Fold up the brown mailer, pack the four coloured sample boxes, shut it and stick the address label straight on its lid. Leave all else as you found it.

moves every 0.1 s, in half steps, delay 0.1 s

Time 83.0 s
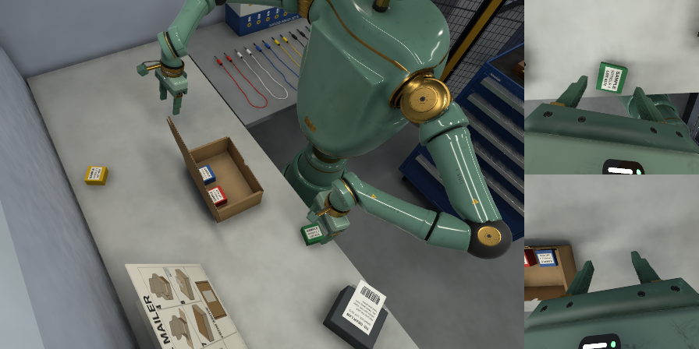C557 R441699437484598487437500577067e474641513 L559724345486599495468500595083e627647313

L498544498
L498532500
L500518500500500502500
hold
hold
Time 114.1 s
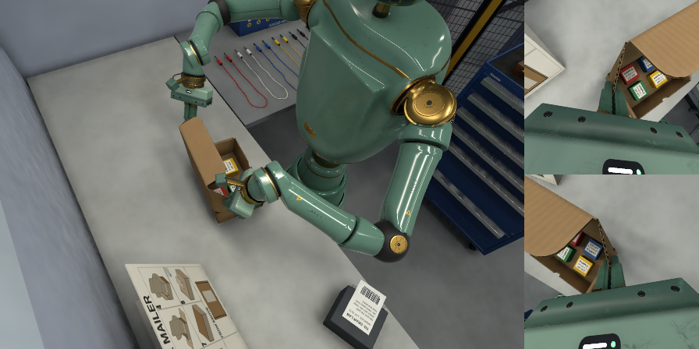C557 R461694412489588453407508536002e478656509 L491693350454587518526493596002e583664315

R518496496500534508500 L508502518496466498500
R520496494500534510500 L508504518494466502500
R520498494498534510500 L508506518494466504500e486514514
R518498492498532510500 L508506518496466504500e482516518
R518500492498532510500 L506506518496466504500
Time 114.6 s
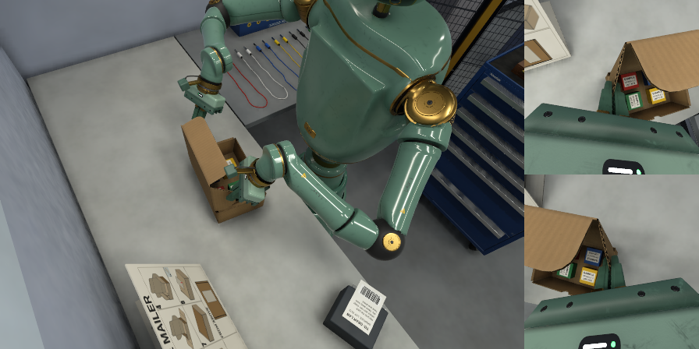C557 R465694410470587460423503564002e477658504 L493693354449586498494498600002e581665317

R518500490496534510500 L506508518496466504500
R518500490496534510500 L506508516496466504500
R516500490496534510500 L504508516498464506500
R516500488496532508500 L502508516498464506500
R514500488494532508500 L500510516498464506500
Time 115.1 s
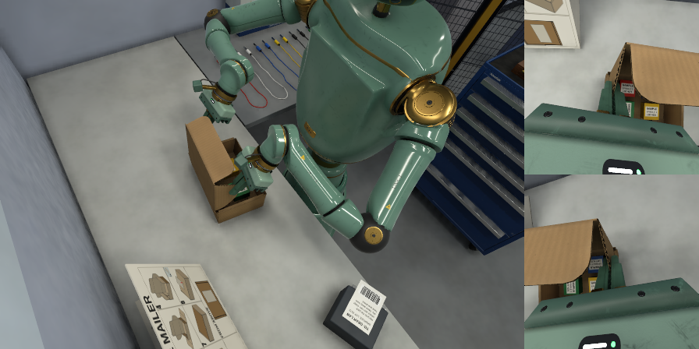C557 R469695409452583471448500585002e477661494 L494694359446581478462500593002e574669322

R514502488494530510500 L502510514498468508500
R518506496490518518500 L510516512494480516500
R522510502488506526500 L518520510490492524500
R524514508486500530500 L520524510486500526500
R522516508488498530500e514524512 L520524508486502524500
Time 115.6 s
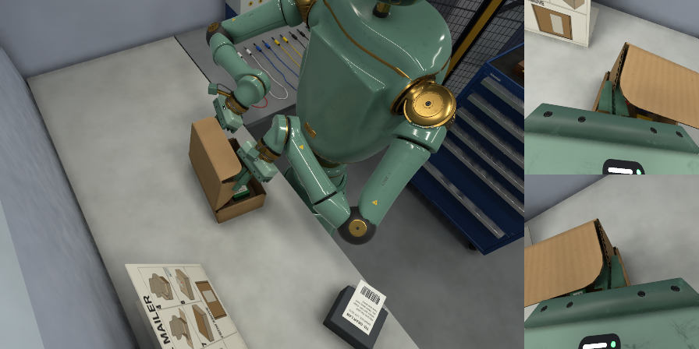C557 R473697408435572476468503595002e479667487 L496696363441571461443497582002e572675329

R520516508488494530500 L520526506486504524500
R518516508490490528500 L520526504486506522500
R514514510496486522500 L516522500486510514500e520492482
R508510508502484516500 L512518498488514506500e512482478
R506508508504484514500 L510516496488514504500e510480476
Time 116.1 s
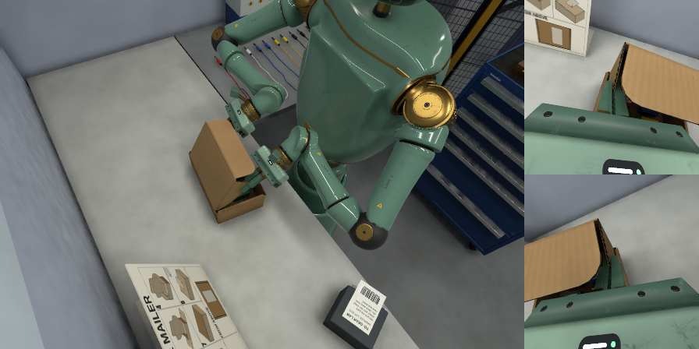C557 R477702411421551465462504592002e482672491 L500701365425549456448496585002e580677326

R506508506502486514500 L510516496488514504500e512486482
R504504504502490508500
L502508498498504496500
hold
hold
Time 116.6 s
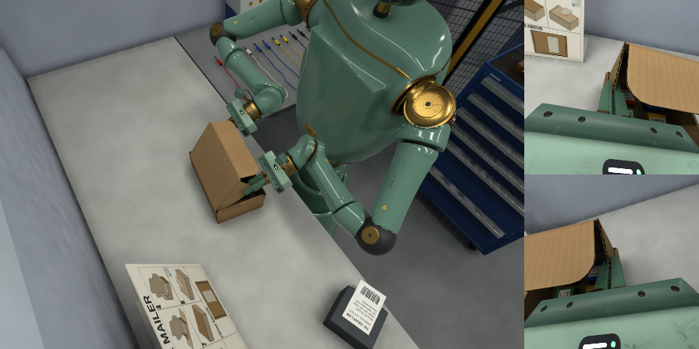C557 R478703412420544459454500589002e481669494 L502702364419542460456500590002e582674322

R502500498502498500515
hold
hold
hold
R504500504
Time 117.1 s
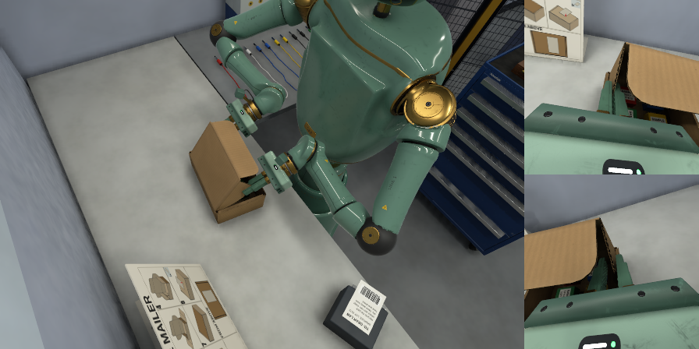C557 R478703412421544458453499588017e481669494 L502702364419542460456500590002e582674322

R530500518
R554502530e524534512
R538498534e516520518
R502494534500500498500e498488530
R460490548500502486500e476440560
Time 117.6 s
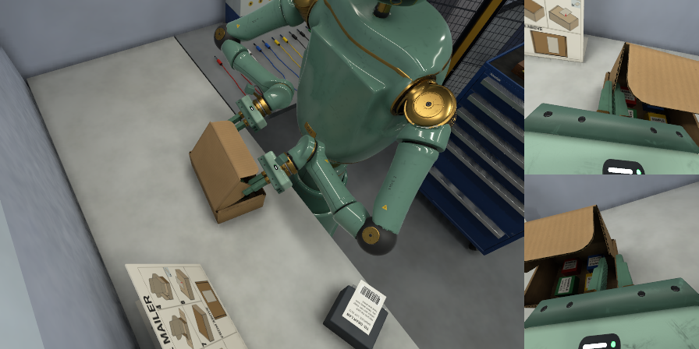C557 R486703418421544458453499588017e484673497 L502702364419542460456500590002e582674322

R436486558502504472500e468402584
R438472546502504464500e474396578
R454460524502504460500
R468452504502504460500
R472446494502504462500
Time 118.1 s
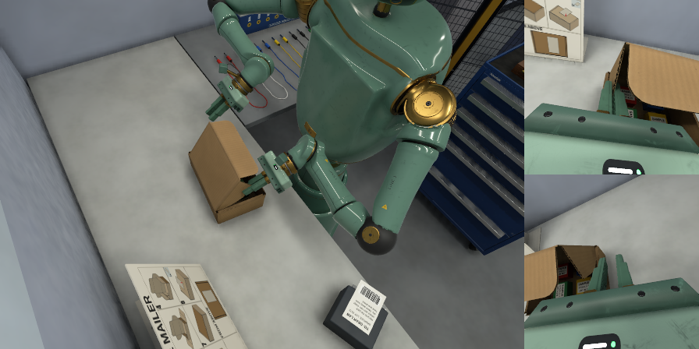C557 R473696428435565461457510590017e478653513 L502702364419542460456501590002e582674322

R476446492502502462500
R478448490502502462483
R486454484502504460500
R496462476502504460500
R510472466502502462500
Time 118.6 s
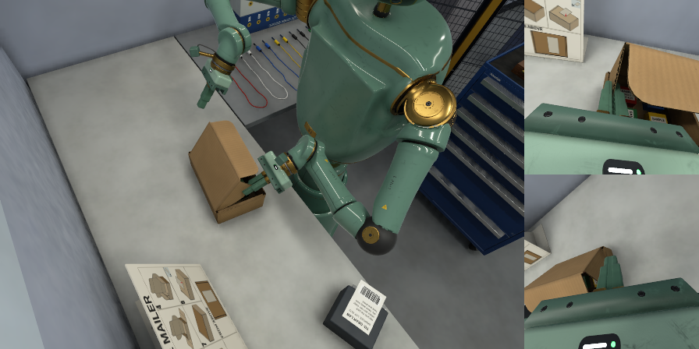C557 R468684425457582463464521591000e476638517 L502702364419542460456501590002e582674322

R522482460502502462500
R530486456502502462500
R530488454502504462500
R530488454502504460500
R530488452500502462500
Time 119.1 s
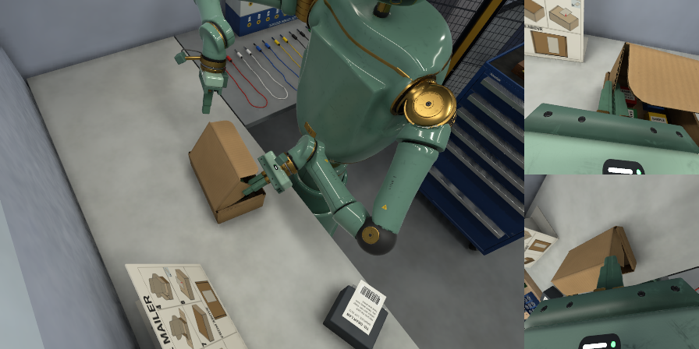C557 R474679414489593466477531592000e472633506 L502702364419542460456501590002e582674322

R536496436500502472500
R542510424500502484500
R534530438500500492500
R518540466
R506530490
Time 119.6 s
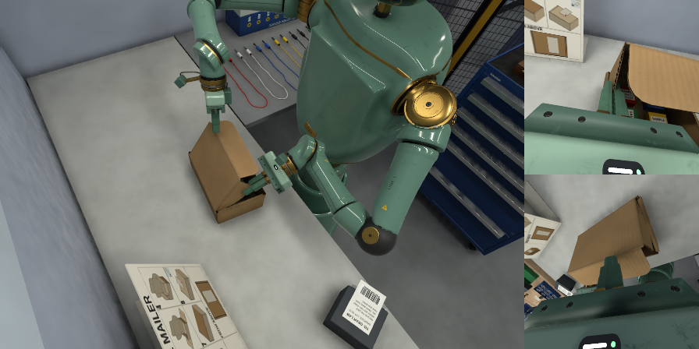C557 R483681398507594467484534593000e469633490 L502702364419542460456501590002e582674323

hold
hold
hold
L500506500502500496515
hold
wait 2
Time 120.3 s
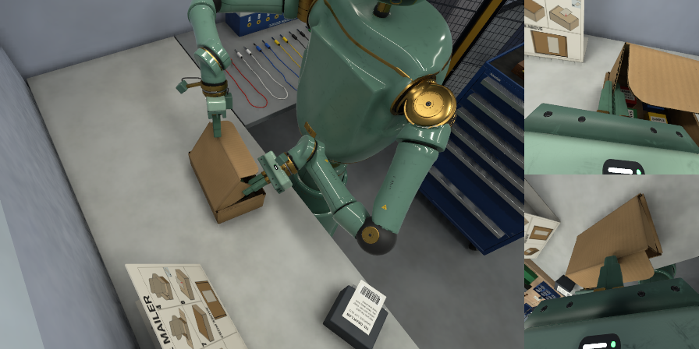C557 R483684398507594466484534593000e469636488 L502703364419542460456500590002e582674323

hold
hold
L506500500
L532502514
L556502524
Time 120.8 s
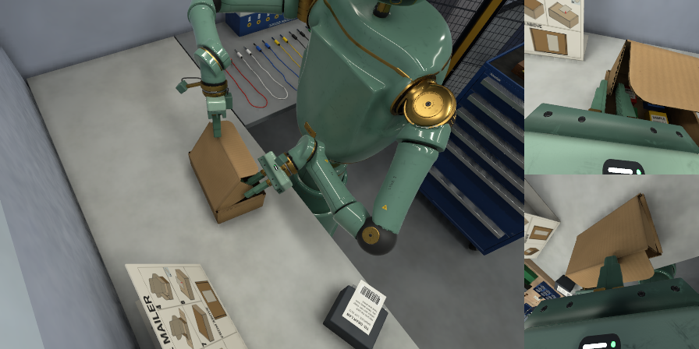C557 R483684398507594466484534593000e469636488 L503703364419544460456501590017e582674323

L550498508e528512498
L528492480500500498500e522484478
L514488446510498488500e530450454
R498502500 L512486426522496478500e540426440
L516480440528494474500e534428448
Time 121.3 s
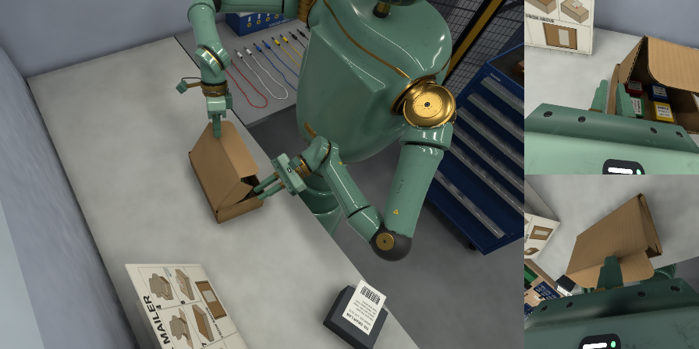C557 R483684398507594466484535592000e469636488 L512702360422550462455499589017e590673319

R502504500 L522476470528496472500
R510510506 L526474494528496470500
R522516512 L528474508528496470500
R528522514 L528474512528496472500
R528524514 L528474512528496472500
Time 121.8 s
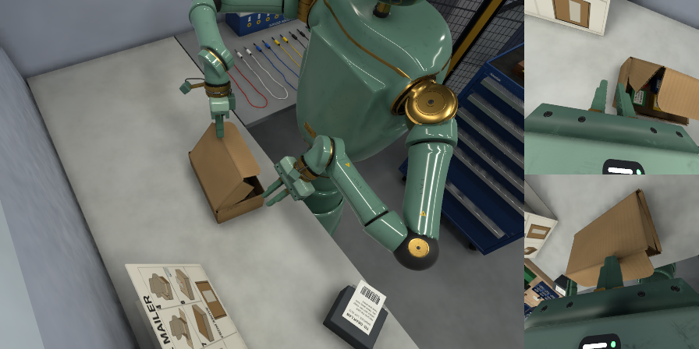C557 R486685399507594466484534593000e469636489 L518696355440576476450488586017e595658310

R526526514 L530474512528496470500
R526528512 L528474512528496470483
R524528512 L522478518528494470500
R522528510 L516482528530494470500
R514518506 L504494550530496470500
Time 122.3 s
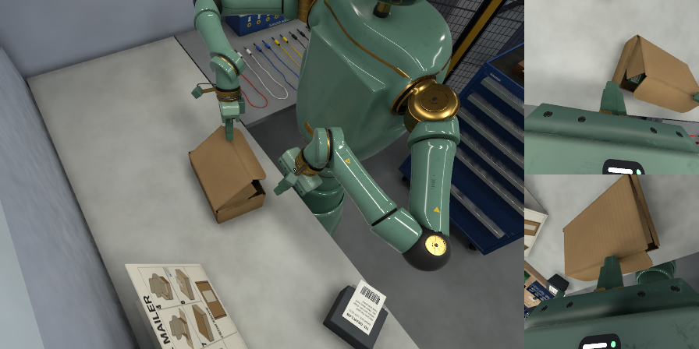C557 R492692402506594466484534593000e470640491 L525690359462592495443481580000e594648306

L492504568528496470500
L484510580528496470500
L480510582528496474500
L468514590520498480500
L456518588512498488500
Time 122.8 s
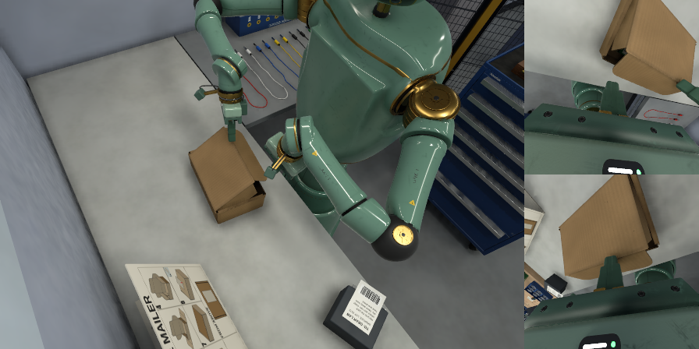C557 R494694403507594466484534593000e470641491 L522691377486597518435477572000e579648311

L466514560
L486504524
R500500500
hold
hold
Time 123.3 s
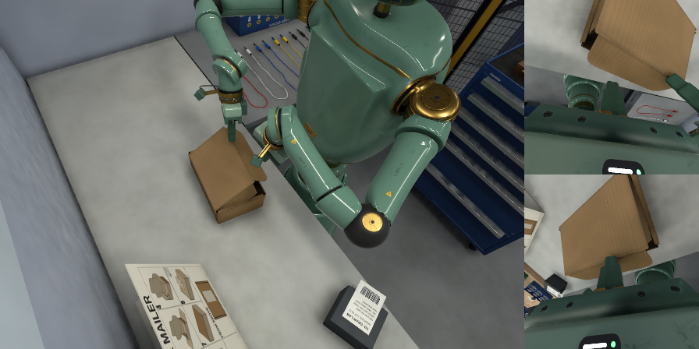C557 R494694403507594466484534593000e470641492 L517693388489597522433477571000e566650318

hold
L498500500
hold
L498500500
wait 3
L480528492
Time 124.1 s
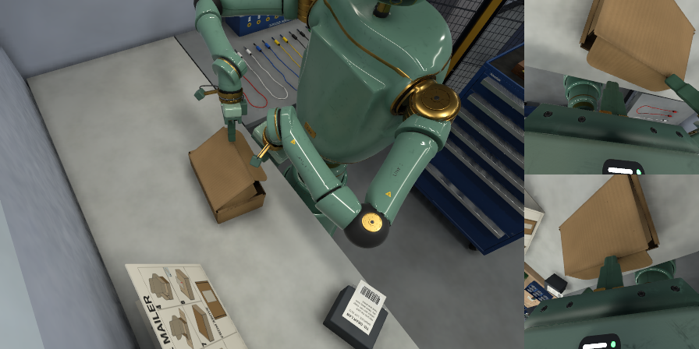C557 R494694403507594466484534593000e470641492 L516694387489597522433477571000e566650318

L464554484
R504502502 L470552482
R506506504 L484534486
R510512504 L492526488
R512516506 L496524490
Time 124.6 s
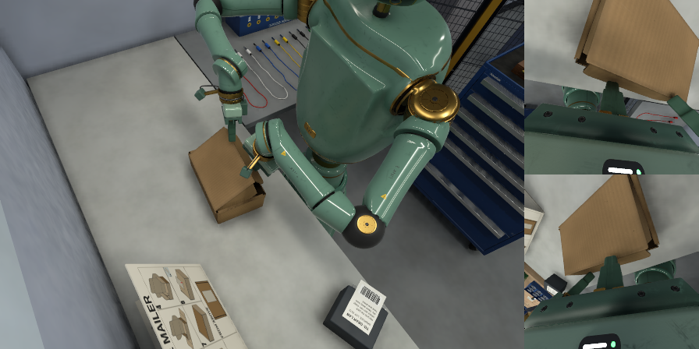C557 R494694403506594466484534593000e470642492 L511703384490597522433477571000e567656320

R514522506 L500526494
R516530508 L506530498e512526504
R516534508 L508532500
R514532506 L512524498
R508522504 L534494494
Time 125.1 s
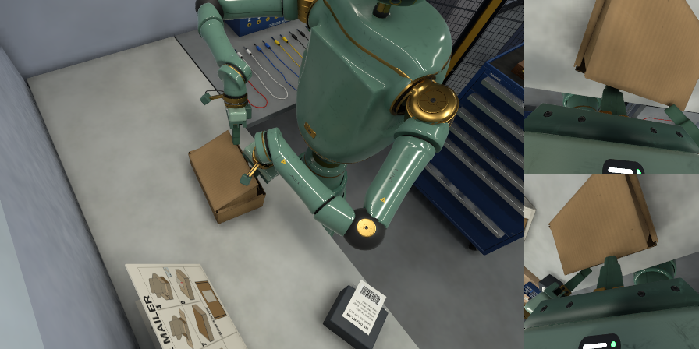C557 R497701405506594466484534593000e471646493 L511710384490597522433477571000e569661321

R504512502 L556464484
R506520502 L556454460
R510538504 L544458438
R510550504 L536462426
R508550504 L532466428
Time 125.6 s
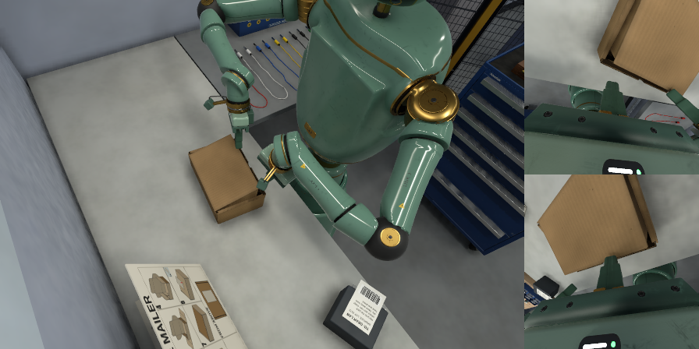C557 R499707405506594466484534593000e472650493 L522704376489597521433477571000e580656313

R506544504 L522478454
R506538506 L510490484
R510524508
R514512508
R514508508
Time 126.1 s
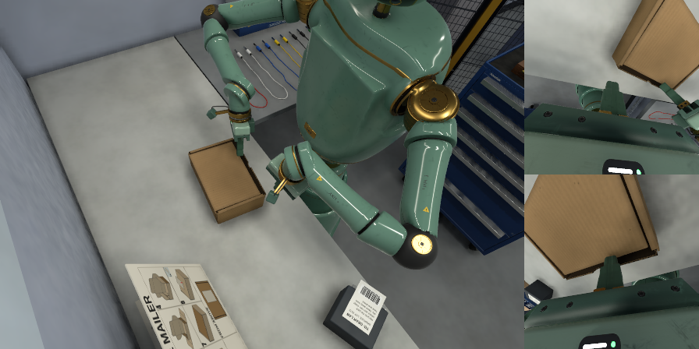C557 R500717406506594465484535592000e474656494 L526699366489597522433477571000e589651308

hold
L500498500
hold
R504502504502498500500 L502500496498502502540
R500484504498490504500 L516504470490512504540
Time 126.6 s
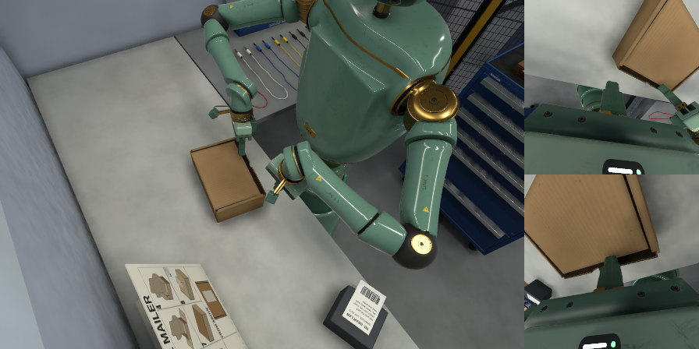C557 R502717407506594466484535592000e474656494 L526699366489597522433477571000e589651308

R494464502494480508500e492474512 L532508440482522506540
R488466500490474512500e494476518 L540510426478528508515
R484482498488468514500 L540510422476528508500
R480494498486466516500 L538512422476528508500
R480496498486466516500 L538510422476528508500
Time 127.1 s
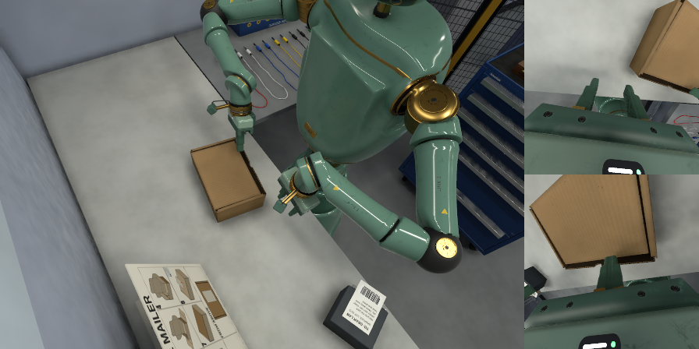C557 R499712407505592461465538585000e474653497 L534701351487599509449485585046e601648305

R482496500486466516500 L538510424476528508500
R482496498486466516500 L538510424476528508500
R480496498484466518500 L538510422474528508500
R480496498484466516500 L538508422474528508500
R482496500486468516500 L536508424476528508500
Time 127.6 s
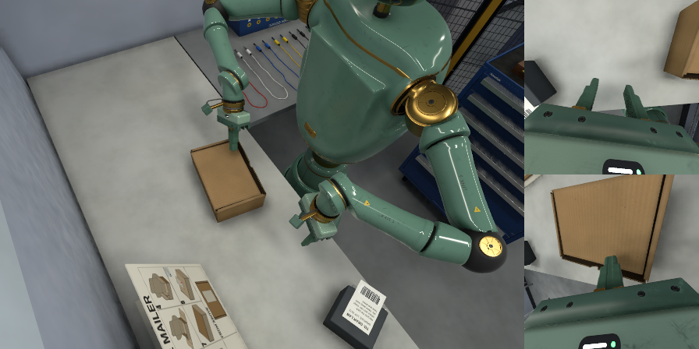C557 R494711406505587450435541564000e475653504 L543704331480598492473502596046e621643305

R482496500486468516500 L536508426476528508500
R482496498486466516500 L542506432476528510500
R482496498486466516500 L548504442476528510500
R480496500486466518500 L556502456476528508500
R480496500486466518500 L562498470476528508500
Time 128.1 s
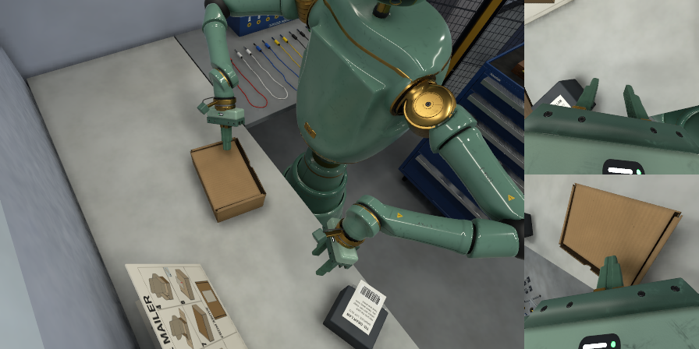C557 R489710406510581442414537536000e476652509 L554706312468592478497522597046e639632310

R482496498486466516500 L570496484476528508500
R482496498486466516500 L576494492476526510500
R482496500486466516500 L578492496476526510500
R480496500484466516500 L580492498476528508500
R482496498486466516500 L578492498476528508500
